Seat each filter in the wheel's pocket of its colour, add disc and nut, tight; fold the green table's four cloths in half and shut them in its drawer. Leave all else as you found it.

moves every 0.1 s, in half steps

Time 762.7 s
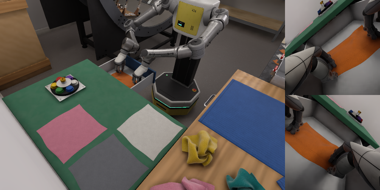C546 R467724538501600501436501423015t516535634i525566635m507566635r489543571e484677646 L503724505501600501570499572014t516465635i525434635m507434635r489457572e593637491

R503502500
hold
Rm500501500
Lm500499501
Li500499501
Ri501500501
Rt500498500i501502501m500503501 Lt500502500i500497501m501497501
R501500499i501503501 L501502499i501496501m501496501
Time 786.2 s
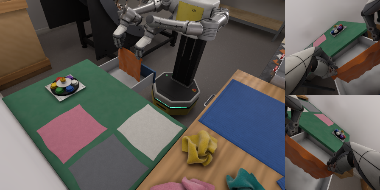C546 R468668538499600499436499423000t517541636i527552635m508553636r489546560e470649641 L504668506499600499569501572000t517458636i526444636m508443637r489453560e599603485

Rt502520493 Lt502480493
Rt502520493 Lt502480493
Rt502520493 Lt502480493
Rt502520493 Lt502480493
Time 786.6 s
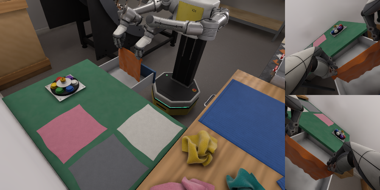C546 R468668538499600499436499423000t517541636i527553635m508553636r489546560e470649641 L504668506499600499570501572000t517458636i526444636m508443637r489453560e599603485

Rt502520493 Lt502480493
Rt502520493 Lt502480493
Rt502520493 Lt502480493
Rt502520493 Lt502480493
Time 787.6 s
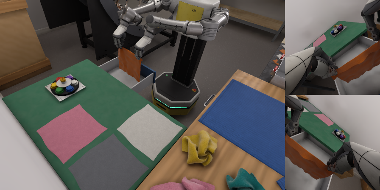C546 R468668538499600499436499423000t517541636i527553635m508553636r489546560e470649641 L504668506499600499570501572000t517458636i526444636m508443637r489453560e599603485

R501506499t502520493 L504506498t502480493
R501510499t502520493 L503510497t502480493
R500514497t502520493 L501516496t502480493
R498518496t502520493 L498520496t502480493
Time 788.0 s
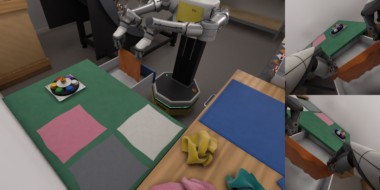C546 R467670538499600499436499423000t517541636i527553635m508553636r489546560e470651641 L503670506499600499570501572000t517458636i526444636m508443637r489453560e599605485

R496522493t502520493 L496522493t502480493
R493524490t502520493 L493522490t502480493
R490524488t502520493 L490524485t502480493
R487524485t502520493 L488524483t502480493
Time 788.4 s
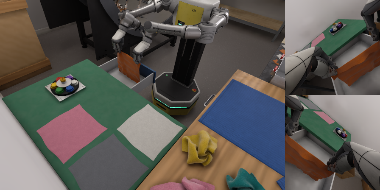C546 R466675536499600499436499423000t517541636i527553635m508553636r489546560e471653640 L501675504500600499570501572000t517458636i526444636m508443637r489453560e598608486

R485522483t502520493 L487524482t502480493
R485522483t502520493 L487522482t502480493
R487522482t502520493 L487522482t502480493
R487522482t502520493 L487522482t502480493
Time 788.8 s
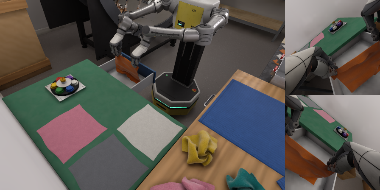C546 R462681532499600500436499423000t517541636i527553635m508553636r489546560e472655638 L497681500500600499570501572000t517458636i526444636m508443637r489453560e596611487

R485520483t502520493 L487522482t502480493
R484520482t502520493 L488522481t502480493
R484522482t502520493 L487522482t502480493
R487522482t502520493 L487522482t502480493
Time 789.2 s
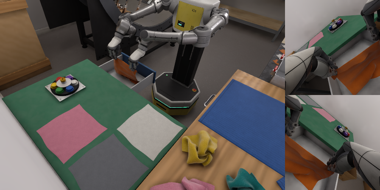C546 R458686528499600499436499423000t517541636i527553635m508553636r489546560e473657635 L494686496500600499570501572000t517458636i526444636m508443637r489453560e594615488

R487522482t502520493 L485522481t502480493
R485522483t502520493 L487522482t502480493
R485522483t502520493 L487524482t502480493
R487522485t502520493 L487524482t502480493
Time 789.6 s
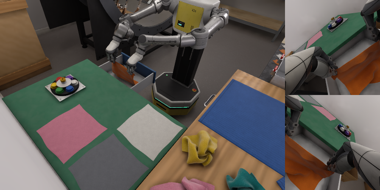C546 R455691524500600499436499423000t517541636i527553635m508553636r489546560e475659632 L491692492500600499570501572000t517458636i526444636m508443637r489453560e592619489

R488522483t502520493 L487522482t502480493
R487524485t502520493 L488522483t502480493
R487522485t502520493 L490522485t502480493
R488522486t502520493 L490522485t502480493
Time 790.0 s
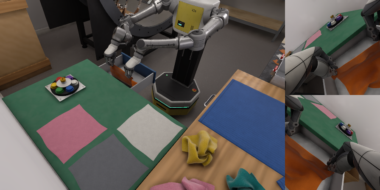C546 R452697520500600499436499423000t517541636i527553635m508553636r489546560e476661629 L488697488500600499570501572000t517458636i526444636m508443637r489453560e590622491

R490518488t502520493 L491520486t502480493
R493514490t502520493 L493516487t502480493
R494510492t502520493 L495512490t502480493
R496508493t502520493 L498508493t502480493
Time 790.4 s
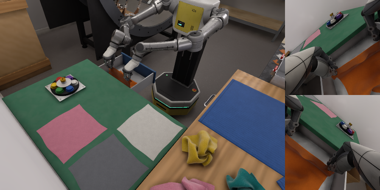C546 R450700518499600499436499423000t517541636i527553635m508553636r489546560e477662626 L486700486500600499570501572000t517458636i526444636m508443637r489453560e588625493

R497504494t502520493 L498506496t502480493
R500502497t502520493 L500502497t502480493
Rt502520493 L501500499t502480493
Rt502520493 Lt502480493
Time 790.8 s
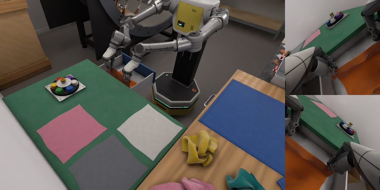C546 R449701518499600499436499423000t517541636i527553635m508553636r489546560e477662626 L485701486499600499570501572000t517458636i526444636m508443637r489453560e587626493

Rt502520493 Lt502480493
Rt502520493 Lt502480493
Rt502520493 Lt502480493
Rt502520493 Lt502480493
Rt502520493 Lt502480493
Rt502520493 Lt502480493
Rt502520493 Lt502480493
Rt502520493 Lt502480493
Rt502520493 Lt502480493
Rt502520493 Lt502480493
Rt502520493 Lt502480493
Rt502520493 Lt502480493
Rt502520493 Lt502480493
Rt502520493 Lt502480493
Rt502520493 Lt502480493
Rt502520493 Lt502480493
Rt502520493 Lt502480493
Rt502520493 Lt502480493
Rt502520493 Lt502480493
Rt502520493 Lt502480493
Rt502520493 Lt502480493
Rt502520493 Lt502480493
Rt502520493 Lt502480493
Rt502520493 Lt502480493
Rt502520493 Lt502480493
Rt502520493 Lt502480493
Rt502520493 Lt502480493
Rt502520493 Lt502480493
Rt502520493 Lt502480493
Rt502520493 Lt502480493
Rt502520493 Lt502480493
Rt502520493 Lt502480493
Rt502520493 Lt502480493
R503494503t502520493 L506496503t502480493
R504492504t502520493 L507492504t502480493
R509486508t502520493 L510486507t502480493
R512480511t502520493 L512480511t502480493
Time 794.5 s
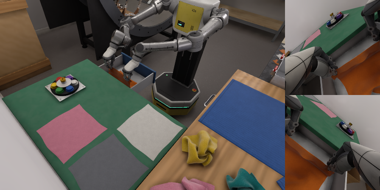C546 R450700518499600499436499423000t517541636i527553635m508553636r489546560e477662626 L486700486499600499570501572000t517458636i526444636m508443637r489453560e588625493

R516472515t502520493 L516474515t502480493
R517468519t502520493 L520468519t502480493
R520464522t502520493e489484517 L523462522t502480493
R523460525t502520493 L525460523t502480493
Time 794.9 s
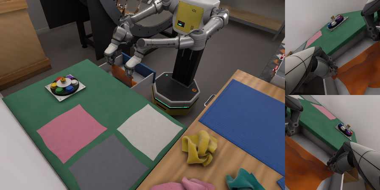C546 R453694522499600499436498423000t517541636i527553635m508553636r489546560e476660630 L489694490499600498570502572000t517458636i526444636m508443637r489453560e590621490

R526458525t502520493 L525458523t502480493
R525458526t502520493 L526458525t502480493e514482488
R525458526t502520493 L526456525t502480493
R525456526t502520493 L525458526t502480493
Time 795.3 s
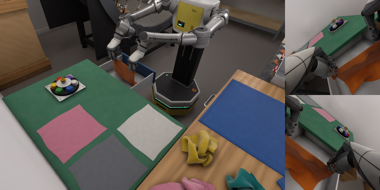C546 R458686527499600499436498423000t517541636i527553635m508553636r489546560e474657634 L494686495499600499570502572000t517458636i526444636m508443637r489453560e594616488

R525456526t502520493 L525456526t502480493
R525458526t502520493 L525458526t502480493
R526458528t502520493 L528460526t502480493
R529460528t502520493 L528460526t502480493
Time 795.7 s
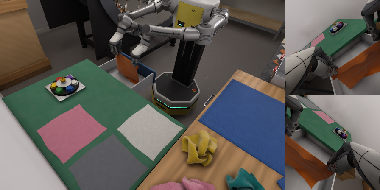C546 R462677532499600499436498423000t517541636i527553635m508553636r489546560e472654638 L498678500499600498569502572000t517458636i526444636m508443637r489453560e596610486

R530462529t502520493 L530462529t502480493
R529464530t502520493 L532466530t502480493
R532470533t502520493 L532470533t502480493
R533474534t502520493 L533474534t502480493
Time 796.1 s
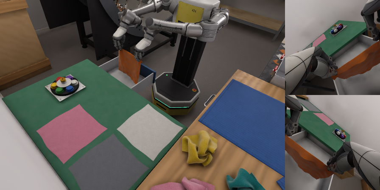C546 R468671539499600499436498423000t517541636i527553635m508553636r489546560e471652641 L504671507499600499569502572000t517458636i526444636m508443637r489453560e599605485

R532482536t502520493 L532480533t502480493
R532488533t502520493 L531488532t502480493
R528496529t502520493e499496518 L526496528t502480493
R523500522t502520493e499496516 L523500522t502480493
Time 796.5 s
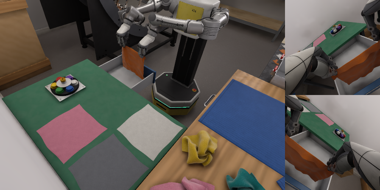C546 R474668545499600499436498423000t517541636i527553635m508553636r489546560e470651646 L510668513499600499569502572000t517458636i526444636m508443637r489453560e600602485

R517500517t502520493 L519502515t502480493
R512500511t502520493 L513500510t502480493
Rt502520493 L509500505t502480493
Rt502520493 Lt502480493
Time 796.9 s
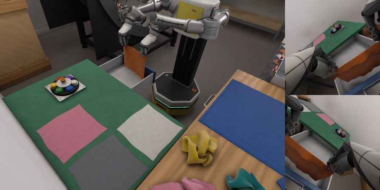C546 R476669548499600499436499423000t517541636i527553635m508553636r489546560e470651648 L512669516499600499569502572000t517458636i526444636m508443637r489453560e600602485

Rt502520493 Lt502480493
Rt502520493 L503498500t502480493
Rt502520493 Lt502480493
Rt502520493 Lt502480493
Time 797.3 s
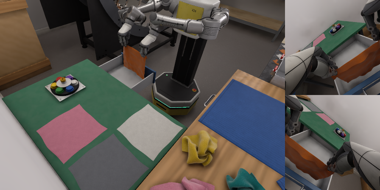C546 R476669548499600499436499423000t517541636i527553635m508553636r489546560e470651648 L512669516499600499570501572000t517458636i526444636m508443637r489453560e600602485

R503500500t502520493 L501500499t502480493
R501502499t502520493 L500504497t502480493
R498508496t502520493 L498510496t502480493
R496514493t502520493 L496512493t502480493
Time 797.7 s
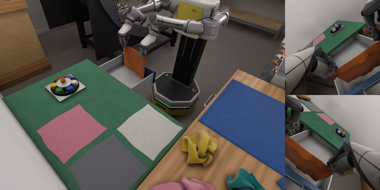C546 R476670547499600499436499423000t517541636i527552635m508553636r489546560e471651648 L511670515499600499569501572000t517458636i526444636m508443637r489453560e600602485

R491516489t502520493 L493514487t502480493
R487514485t502520493 L488514483t502480493
R484510479t502520493 L485512481t502480493
R484508479t502520493 L485510478t502480493
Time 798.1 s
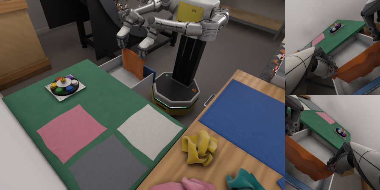C546 R473673545499600499436499423000t517541636i527552635m508553636r489546560e471653646 L509673513500600499570501572000t517458636i526444636m508443637r489453560e599605485

R484508479t502520493 L484508476t502480493
R484508479t502520493 L485510478t502480493
R483508481t502520493 L484510479t502480493
R483510481t502520493 L484510479t502480493
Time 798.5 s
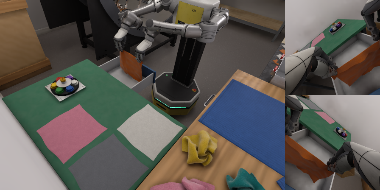C546 R469675540499600500436499423000t517541636i527553635m508553636r489546560e471654643 L505675508500600499570501572000t517458636i526444636m508443637r489453560e598607485

R484512479t502520493 L484510479t502480493
R484510479t502520493 L484510479t502480493
R484508482t502520493 L487510479t502480493
R487508485t502520493 L488508483t502480493
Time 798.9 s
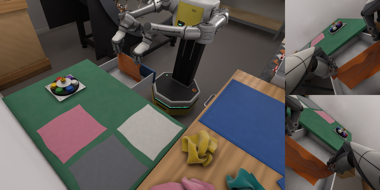C546 R465678535499600500436499423000t517541636i527552635m508553636r489546560e472654640 L501678503500600499570501572000t517458636i526444636m508443637r489453560e597609486

R493506490t502520493 L493506487t502480493
R496502493t502520493 L497502492t502480493
Rt502520493 L500500497t502480493
Rt502520493 Lt502480493
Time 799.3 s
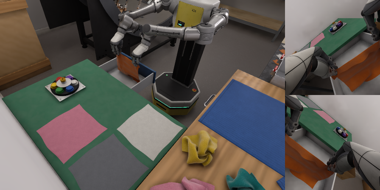C546 R463679533499600499436499423000t517541636i527553635m508553636r489546560e472655638 L499679501500600499569501572000t517458636i526444636m508443637r489453560e596610486

Rt502520493 Lt502480493
Rt502520493 Lt502480493
Rt502520493 Lt502480493
Rt502520493 Lt502480493
Rt502520493 Lt502480493
Rt502520493 Lt502480493
Rt502520493 Lt502480493
Rt502520493 Lt502480493
Rt502520493 L503496500t502480493
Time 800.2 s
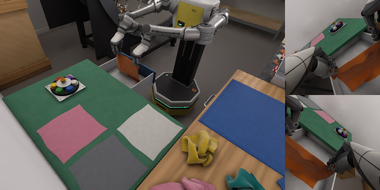C546 R463679533499600499436499423000t517541636i527552635m508553636r489546560e472655639 L499679501499600499570501572000t517458636i526444636m508443637r489453560e596610486

Rt502520493 L503494500t502480493
R500498500t502520493 L501488501t502480493
Rt502520493 L499482501t502480493
R500500500t502520493 L499478501t502480493
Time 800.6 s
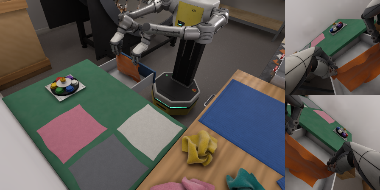C546 R463679533499600499436499423000t517541636i527552635m508553636r489546560e472655639 L498677502499600499569501572000t517458636i526444636m508443637r489453560e596609486

Rt502520493 L499478501t502480493
R500500503t502520493 L499478501t502480493
R500498503t502520493 L499478501t502480493
R499498501t502520493 L500478503t502480493
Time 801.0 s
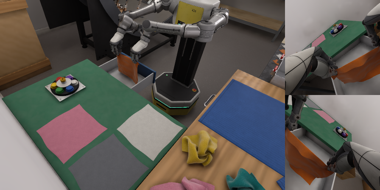C546 R462680534499600499436499423000t517541636i527552635m508553636r489546560e472655639 L498673502499600499570501572000t517458636i526444636m508443637r489453560e596607487

Rt502520493 L500480503t502480493
Rt502520493 L500484500t502480493
R501498501t502520493 L500488500t502480493
Rt502520493 L501492501t502481493
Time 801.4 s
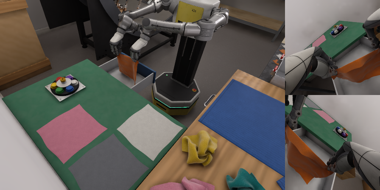C546 R462680534499600499436499423000t517541636i527552635m508553636r489546560e472655639 L497670502499600499569501572000t517458636i526444636m508443637r489453560e595605487

Rt502520493 Lt502481493
Rt502520493 Lt502480493
Rt502520493 Lt502480493
Rt502520493 Lt502480493
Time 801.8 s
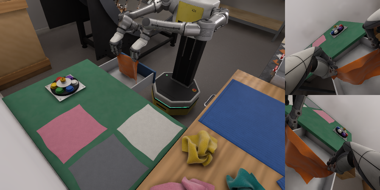C546 R462680534499600499436499423000t517541636i527552635m508553636r489546560e472655639 L497670502499600499570501572000t517458636i526444636m508443637r489453560e595605487

Rt502520493 Lt502481493
Rt502520493 Lt502481493
Rt502520493 Lt502480493
Rt502520493 Lt502480493
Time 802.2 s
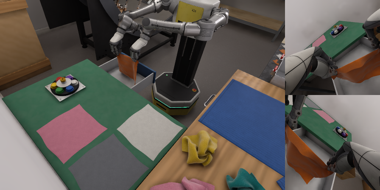C546 R462680534499600499436499423000t517541636i527552635m508553636r489546560e472655639 L497670502499600499570501572000t517458635i526444636m508443637r489453560e595605487

R504498501t502520493 L504496501t502480493
R520498519t502520493 L522496518t502480493e504508496
R539498543t502520493 L542496543t502480493
R552496558t502520493 L557498557t502480493
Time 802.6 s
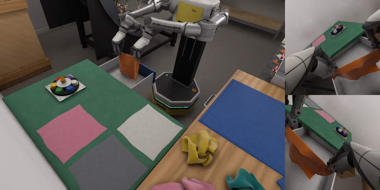C546 R465680537499600499436499423000t517541636i527552635m508553636r489546560e472656643 L501670506499600499570501572000t517458635i526444636m508443637r489453560e597605486

R554494557t502520493 L555498555t502480493
R517494514t502520493 L520514511t502480493
R469500460t502520493 L473534455t502480493
R440510424t502520493 L444554419t502480493
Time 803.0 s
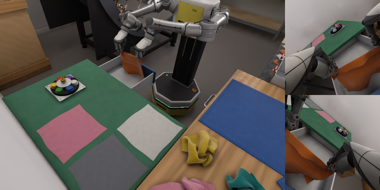C546 R467679538499600499436499423000t517541636i527552635m508553636r489546560e473656644 L503674507499600499570501572000t517458635i526444636m508443637r489453560e598606486

R436522420t502520493e501494435 L438562414t502480493
R442536428t502520493 L443564424t502480493
R446550438t502520493 L447568433t502480493
R453566447t502520493 L455576443t502480493
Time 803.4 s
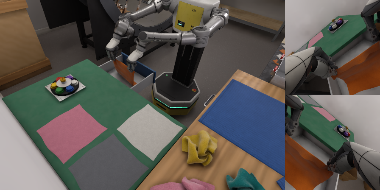C546 R454688524500600500436500423000t517541636i527552635m508553636r489546560e474656632 L490688492501600499570500572000t517458635i526444636m508443637r489453560e592616489

R461574454t502520493 L462580453t502480493
R475566468t502520493 L476570467t502480493
R487548482t502520493 L487550479t502480493
R496524493t502520493 L497526489t502480493
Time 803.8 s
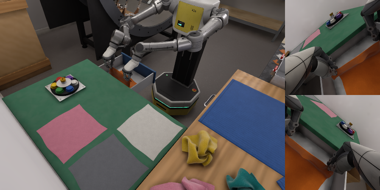C546 R449701518500600500436500423000t517541636i527552635m508553636r489546560e477661626 L485701486500600499570500572000t517458635i526444636m508443637r489453560e588625493

R500508500t502520493 Lt502480493
Rt502520493 Lt502480493
Rt502520493 Lt502480493
Rt502520493 Lt502480493
Rt502520493 L503498500t502480493
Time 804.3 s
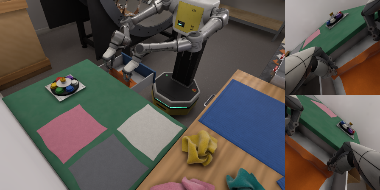C546 R449701518499600499436499423000t517541636i527552635m508553636r489546560e478662626 L485701486499600499570501572000t517458635i526444636m508443637r489453560e587626493

Rt502520493 Lt502480493
Rt502520493 Lt502480493
Rt502520493 Lt502480493
R504498501t502520493 L504498501t502480493
R506498503t502520493 L506500503t502480493
R507500507500502500500t502520493 L509502505t502480493
R510502510t502520493 L510504507500502500500t502480493
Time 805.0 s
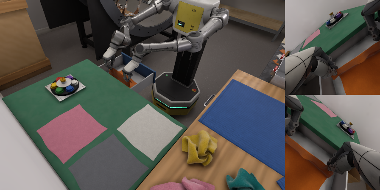C546 R450702518499600499436499423000t517541636i527552635m508553636r489546560e478663626 L485702486499600499570501572000t517458635i526444636m508443637r489453560e588626493

R515504514500502500500t502520493 L513506510500504500500t502480493
R517506517500504500500t502520493 L514510511501504501500t502480493
R519508518t502520493 L516512512501504501500t502480493
R519512518500504500500t502520493 L516514512500504500500t502480493
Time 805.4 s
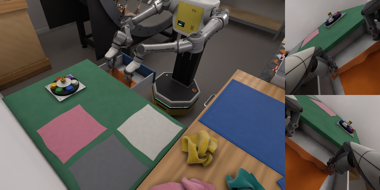C546 R452703521499600499434499425000t517541636i527552635m508553636r489546560e478665629 L487704488499600499571501570000t517458635i526444636m508443637r489453560e590627492

R519514518500504500500t502520493 L516516512500506500500t502480493
R519516518500506500500t502520493e503510511 L514518511t502480493
R519516518t502520493 L514518511500504500500t502480493
R517518517500504500500t502520493 L513520512500506500500t502480493
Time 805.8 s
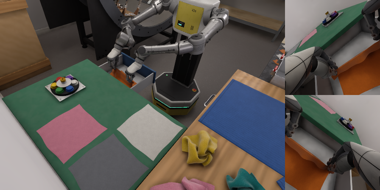C546 R456706525499600499431498427000t517541636i527552635m508553636r489546560e479667633 L490707491499600499573501568000t517458636i526444636m508443637r489453560e591629491

R517518514500504500500t502520493 L512520511500506500500t502480493
R517520514500504500500t502520493 L513520510500504500500t502480493
R517522514500504500500t502520493 L512520508500504500500t502480493
R515522514500504500500t502520493 L512520508500504500500t502480493
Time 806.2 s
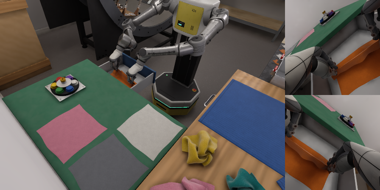C546 R459711528499600498429498430000t517541636i527552635m508553636r489546560e481671636 L492713493499600499576501565000t517458636i526444636m508443637r489453560e592631490

R513522512t502520493 L512520508t502480493
R510524510t502520493 L510522507500502500500t502480493
R509524508t502520493 L509522505t502480493
R509524508t502520493 L509520505t502480493
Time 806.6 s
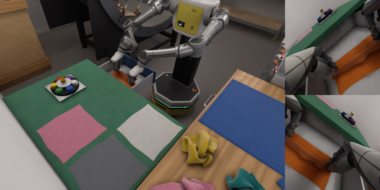C546 R461717530499600499428498430000t517541636i527552635m508553636r489546560e483674638 L493717494499600499577501564000t517458636i527444636m508443637r489453560e593634491

R507518507t502520493 L507516504t502480493
R504514504t502520493 L506514503t502480493
R504510501t502520493 L504510501t502480493
R504508501t502520493 Lt502480493
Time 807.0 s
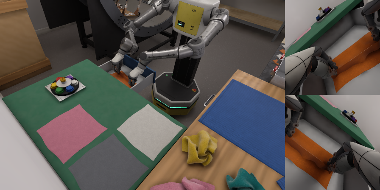C546 R462720531499600498428498430000t517541636i527552635m508553636r489546560e484676638 L494721495499600499577501564000t517458636i526444636m508443637r489453560e593636491

Rt502520493 L503500500t502480493
Rt502520493 Lt502480493
Rt502520493 Lt502480493
Rt502520493 Lt502480493
Rt502520493 Lt502480493
Rt502520493 L503498500t502480493
Rt502520493 Lt502480493
Rt502520493 Lt502480493
Rt502520493 Lt502480493
R501502501t502520493 L503502500t502480493
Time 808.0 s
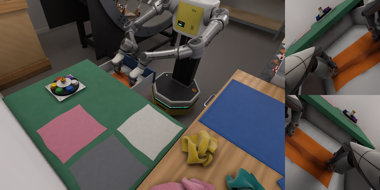C546 R462721531499600499428498430000t517541636i527552635m508553636r489546560e484676639 L494721495499600499577501564000t517458636i526444636m508443637r489453560e593636491

R501508501t502520493 L504508501499500501500t502480493
R501510501t502520493 L504512501t502480493
R503508500t502520493 L503510500t502480493
R503506500499500501500t502520493 L503506500t502480493
